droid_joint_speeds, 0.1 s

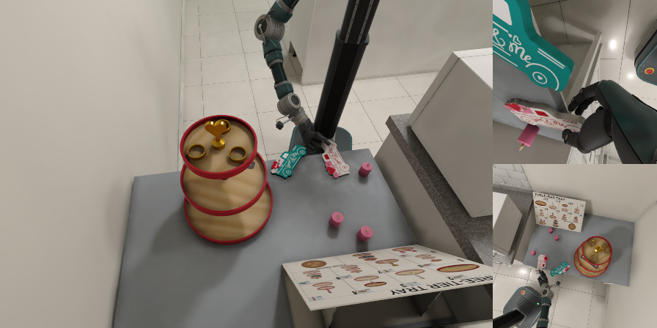R joints 9 36 -45 79 97 -31 99, 462 -48 765, 41 91 1, 1 0 -100, 30, tips 15 24 124, 24 69 125, 7 70 125, -9 40 65, -21 39 59. Torso joints 803. Base. Camera 1170 -170 1579, -56 -16 -81, -24 97 -3

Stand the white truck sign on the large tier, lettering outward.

[0.00, 0.00, 0.00, 0.00, 0.00, 0.00, 0.01, 0.75, 0.000, 0.048, 0.000, 0.000, -0.062, 0.000, 0.000, -0.051, 0.000, 0.000, 0.000, 0.000, 0.000, 0.000, 0.000, 0.000, 0.000, 0.000, 0.00]
